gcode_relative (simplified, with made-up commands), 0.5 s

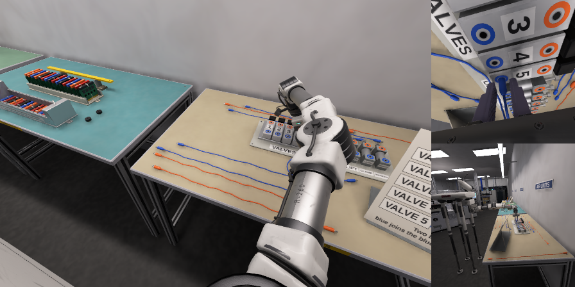R 938 -81 73, 0 -54 -84, 100 0 0, 21. Base. Camera 246 32 592, 67 29 -69, 39 -92 0

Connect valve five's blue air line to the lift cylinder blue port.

G91 G1 X-33.1 Y14.7 Z85.9 A8.0 B-0.7 C-11.8 S21.4
